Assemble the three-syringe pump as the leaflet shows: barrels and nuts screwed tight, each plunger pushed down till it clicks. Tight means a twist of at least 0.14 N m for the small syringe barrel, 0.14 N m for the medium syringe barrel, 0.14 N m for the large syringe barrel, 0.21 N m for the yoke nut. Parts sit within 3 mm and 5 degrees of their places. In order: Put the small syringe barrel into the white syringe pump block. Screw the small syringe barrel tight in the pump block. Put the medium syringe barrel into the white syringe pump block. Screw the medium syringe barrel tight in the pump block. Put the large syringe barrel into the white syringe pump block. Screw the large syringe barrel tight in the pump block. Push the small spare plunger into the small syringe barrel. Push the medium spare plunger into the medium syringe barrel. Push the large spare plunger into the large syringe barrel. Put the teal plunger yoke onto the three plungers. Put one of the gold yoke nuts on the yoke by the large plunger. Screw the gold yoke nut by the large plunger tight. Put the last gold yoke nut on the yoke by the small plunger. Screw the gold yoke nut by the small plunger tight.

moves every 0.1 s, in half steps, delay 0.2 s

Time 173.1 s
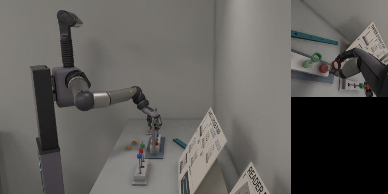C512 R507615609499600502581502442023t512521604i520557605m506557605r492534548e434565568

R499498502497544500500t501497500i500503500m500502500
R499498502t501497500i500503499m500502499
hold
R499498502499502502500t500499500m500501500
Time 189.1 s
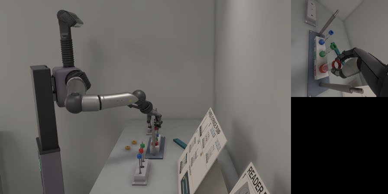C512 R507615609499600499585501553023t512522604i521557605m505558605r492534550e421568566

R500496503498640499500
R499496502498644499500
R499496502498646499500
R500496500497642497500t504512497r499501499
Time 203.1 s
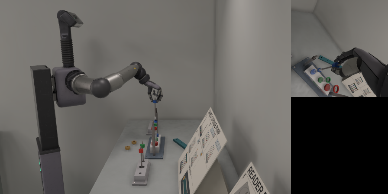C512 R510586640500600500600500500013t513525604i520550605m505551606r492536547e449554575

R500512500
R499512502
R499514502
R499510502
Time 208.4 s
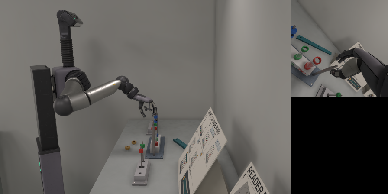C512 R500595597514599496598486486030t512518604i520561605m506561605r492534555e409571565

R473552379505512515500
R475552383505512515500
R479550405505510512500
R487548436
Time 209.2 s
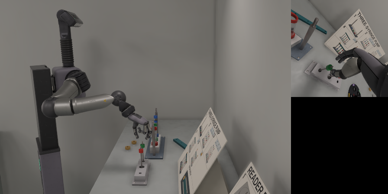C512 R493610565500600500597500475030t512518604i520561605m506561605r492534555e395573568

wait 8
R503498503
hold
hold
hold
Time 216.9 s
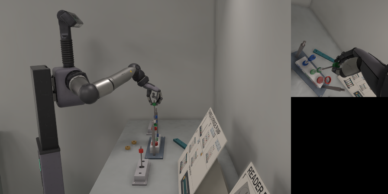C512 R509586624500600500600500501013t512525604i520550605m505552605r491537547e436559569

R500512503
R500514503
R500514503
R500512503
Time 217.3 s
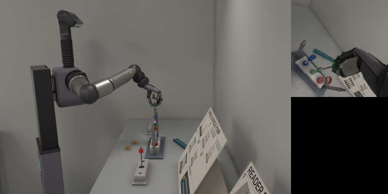C512 R509588624500600500600500501013t512525604i520550605m505552605r491537547e436559569

hold
hold
R499500502
hold
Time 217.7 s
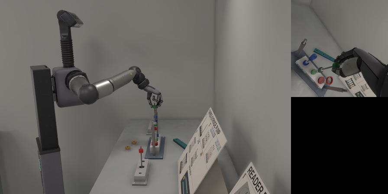C512 R509590624500600500600500501013t512525604i520550605m505552605r491537547e436560569

hold
R497514503t501512496i499494498m500494497
R495532503t502515495i498492497m500492497
R495550503t502516495
R496560502i498491497
R496566502
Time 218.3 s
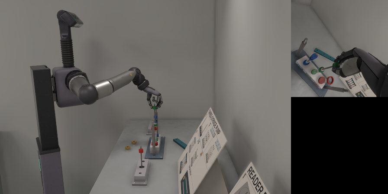C512 R509592624500600500600500501012t512526604i520550605m505552605r491537547e435560568

R499568502
R499556502
R499542502
R499530502
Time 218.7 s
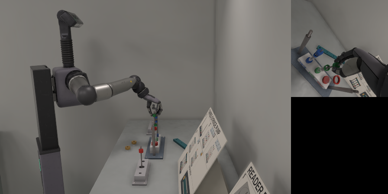C512 R508602624500600500600500501012t512526604i520550605m505552605r491537547e434560568

R499524502
hold
R499514502
hold
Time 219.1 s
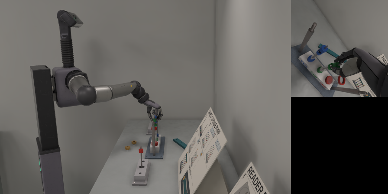C512 R508608624501600500600499501012t512526604i520549605m505552605r491537547e434561568

hold
R499506502t502512497i499494498m500494498
R499500502t501504499i500498499m500498499
R499498502t500499500i500501500m500501500
Rt500498500i500502500m500502500
Rt500497500i500503500m500503500
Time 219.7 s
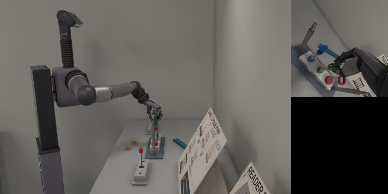C512 R508608624501600500600499501013t512525604i520550605m505552605r491537547e434561568

Rt500496500i500504500m500504500
Rt500495500i500509500m500506500r500499503
Rt501497500i500507500r501498505
Ri500504500r501498505
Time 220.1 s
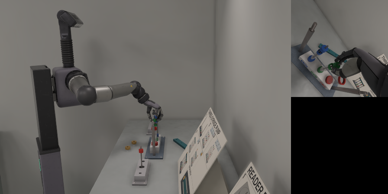C512 R508608624500600500600500501019t512522604i520553605m505555605r491537547e434561568

R499486502r500498505
R499464502r500499504
R493442483500502494500t500498500i500501500m500501500
R485430453496508483500
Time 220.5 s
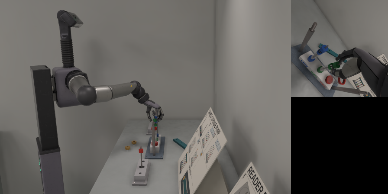C512 R508608624500600500600500501028t512519604i520560605m505560605r492534553e434561568

R477432419492512472500
R470442394490516465500
R467462379492518472500
R468486372498518487500e385520498
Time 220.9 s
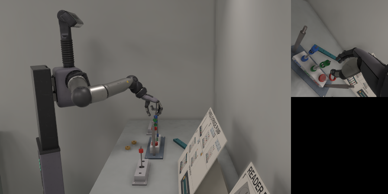C512 R507598618507600498600493497030t512518604i520561605m505561605r492534555e427562566

R471508372503518503500
R472526370504518511500
R474534371505518512500
R474538371505518512500
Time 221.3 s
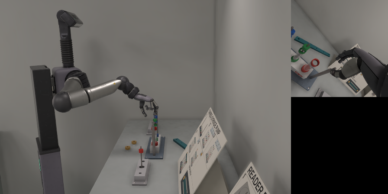C512 R502594597517598495598482488031t512517604i520561605m505561605r492534555e407567565

R472540373507520514500
R471540372505520515500
R472538373505518515500
R474536377505518512500
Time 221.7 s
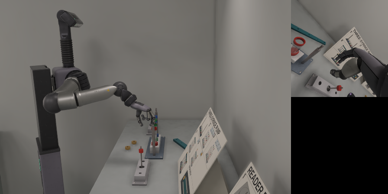C512 R497600575510599497597490477031t512517604i520561605m505561605r492534555e397567566

R479538399505514510500
R487540433502510507500
R492536467
R498522487
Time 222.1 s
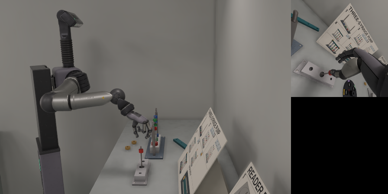C512 R492607555502600500594498467031t512517604i520561605m505561605r492534555e395567567

hold
hold
hold
hold
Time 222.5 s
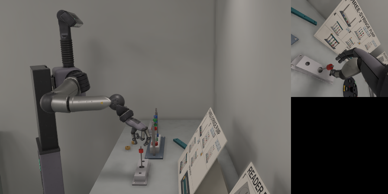C512 R491611550500600500594500465031t512517604i520561605m505561605r492534555e395567567

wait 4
R500516503
R502532504
R502542504
R502542504e504514501
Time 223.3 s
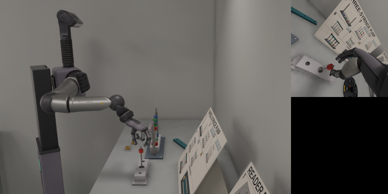C512 R491613550500600500594500465031t512517604i520561605m505561605r492534555e395567567

R500528503
R500514503
hold
Rt500504500i500496500m500496500
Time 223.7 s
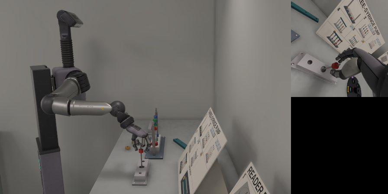C512 R491619551500600500594500465031t512517604i520561605m505561605r492534555e395569567

Rt500505500i500495500
Ri500495500m500496500
Rt500504500i500495500m500496500
Rt500503500i500495500m500496500
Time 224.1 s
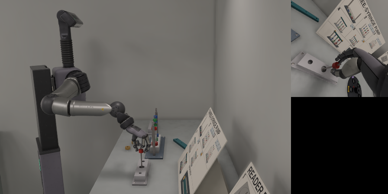C512 R491619551500600500594500465023t512521604i520557605m505558605r492534555e395569567

Rt500503500i500495500m500496500
Rt500503500i500495500m500496500
Rt500499500m500495500
Rt500502500i500499500m500499500
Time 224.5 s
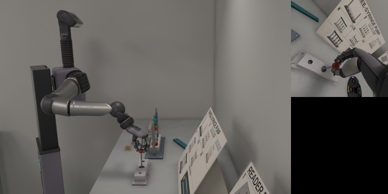C512 R491619551500600500594500465016t512524604i520552606m505553605r492534555e395569567

Rt501507498i499498499m500499499r500500499
Rt501513496i499496498m500498498r500500497
Ri499495498m500496498
Rt501511497i499494498m499495498
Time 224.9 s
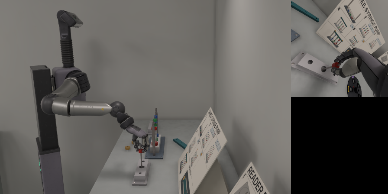C512 R491619551500600500594500465014t513524604i520551606m506552605r492534555e395569567

Rt501510498i499493498m499494498r500500498
Rr500500498
Ri499494498m500495498r500500498
hold
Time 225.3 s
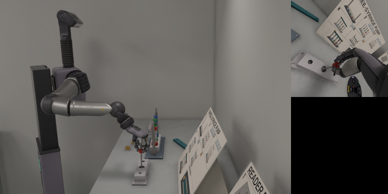C512 R491619551500600500594500465013t513525604i520550605m505552605r492534552e395569567

Rt501511497r500500498
hold
R500486503
R500464503r500501499
R498438509
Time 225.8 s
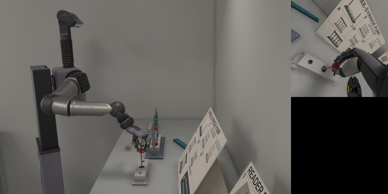C512 R491619551500600500594500465013t513525604i520550605m505552605r492534549e395569567

R492418522500498500500
R480406541500494500500r500501499
R468406565500492500500e471488506
R466410585500488500500e472494508
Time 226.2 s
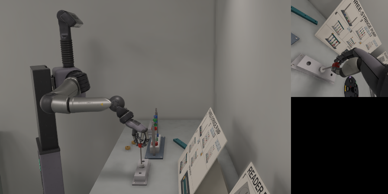C512 R491611551500600500594500465013t513525604i520550605m505552605r492535548e394567567

R472418600500486500500
R492428610500482500500
R517442615499480502500
R540456616500478503500
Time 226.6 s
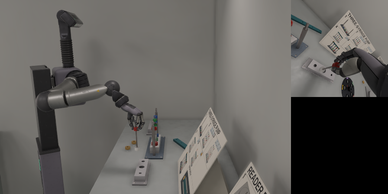C512 R486596564500600500596500471013t513525604i520550605m505552605r492535547e390566568

R555468617502478501500
R565474617500478500500
R568478617500478500500
R568478614500478500500
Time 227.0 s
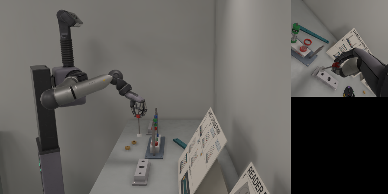C512 R491588582500600500598500482013t513525604i520550605m505552605r492535547e398563566

R566478610500480500500
R556488591500482500500
R537506564
R521514537501492498500
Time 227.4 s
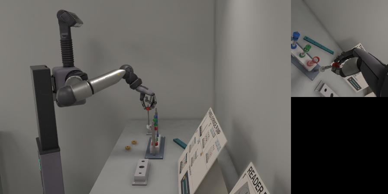C512 R502584601500600500600500495013t513525604i520550605m505552605r492535547e416559564

R507512517
hold
hold
hold
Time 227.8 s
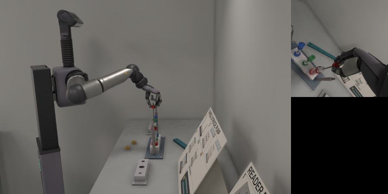C512 R507586609500600500600500501013t513525604i520550605m505552605r492535547e424558565

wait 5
R500502503
R497506503
R497510503
R497512503
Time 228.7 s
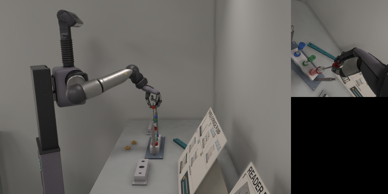C512 R507586609500600500600500501013t513525604i520550605m505552605r492535547e424558565

R499512502
R500514503
R500512503
hold
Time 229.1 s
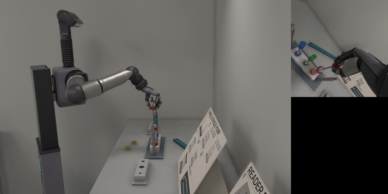C512 R507588609500600500600500501013t513525604i520550605m505552605r492535547e423558565

hold
hold
R500516503
R500532503t500515495i498493498m500494498r500501499
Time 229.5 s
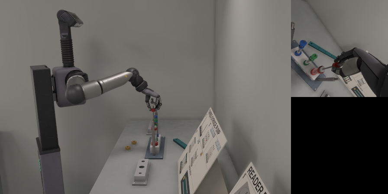C512 R507590609500600500600500501013t513525604i520550605m505552605r492535547e423559565

R500550503t501516494i498492497m500493497
R500560503t501517494i498491497m500492497
R500566503
R499566502
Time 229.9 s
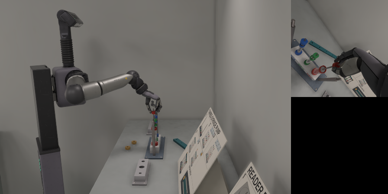C512 R507594609500600500600500501012t512526604i520550605m505552605r492536547e423559565

R499556502
R499542502
R499530502
R499524502
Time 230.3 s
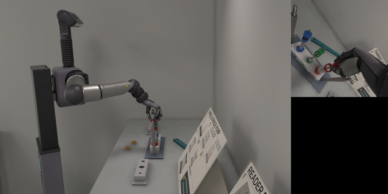C512 R507605609500600500600500501012t512526604i520550605m505552605r492536546e422559565

R499518502
hold
hold
hold
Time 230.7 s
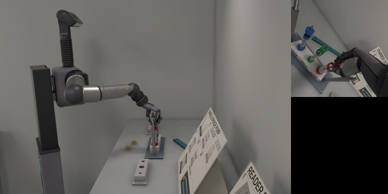C512 R507608609501600500600499501012t512526604i520550605m505552605r492536546e422559565

R500506503t501508498i499496499m500496499
R500500503t500501500i500501500m500500501
R500500503t500499500i500502500m500502500
Rt500498500i500503500m500503500
Rt500497500i500504500m500504500
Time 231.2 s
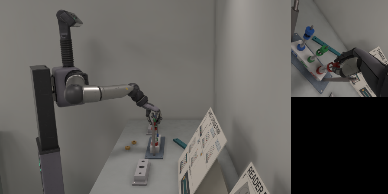C512 R507608609501600500600499501013t512525604i520550605m505552605r492536546e422559565

Rt500494500i500508500m500505500r500499502
Rt501495500m500504500r500499504
Rt501498500m500503500r500499504
Rt501500500r500499505
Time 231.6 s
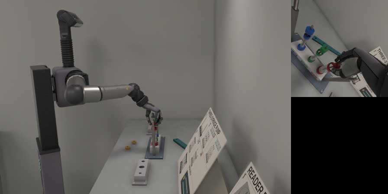C512 R507608609500600500600500501022t511522604i520555605m505557605r492536547e422559565

R500486503r500499504
R500464503r500499504
R503436515500498500500t500494500i500506500m500506500
R507414541500492500500
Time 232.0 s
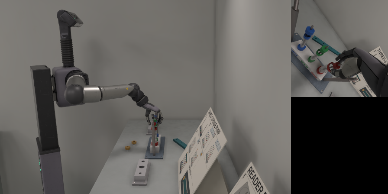C512 R507608609500600500600500501028t512519604i520560605m505559605r492534553e422559565

R512408571500486497500r500500501
R517416597500482494500
R519434612500478487500
R519456622502476476500
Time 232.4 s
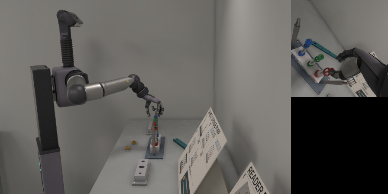C512 R508596614500600500600500504038t512514604i520565605m505565605r492534555e426559566

R518476626503474466500
R516490628506474460500
R516498628507474458500
R516500625506476460500
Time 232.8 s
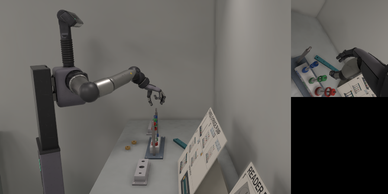C512 R512587633512599501598488517039t512513604i520565605m505565605r492534555e438557569

R514502612505478464500
R511500591504482471500
R506500563504486480500
R502500534
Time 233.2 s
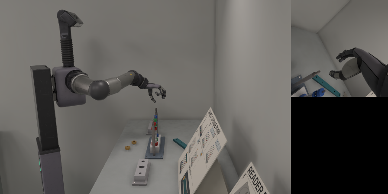C512 R516587653533594507589466529039t512513604i520565605m505565605r492534555e448557575

hold
hold
hold
hold
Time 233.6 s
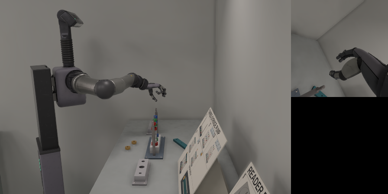C512 R517587661541591511584458534039t512513604i520565605m505565605r492534555e453557578

B501494500
B504482499
R501500498 B507467498
R505502494500500500500 B510455498
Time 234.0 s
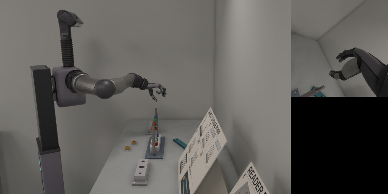C512 R518587661541591511584458534039t512513604i520565605m505565605r492534555e453557577

B512447498
B513442498
B513440497
B513442497
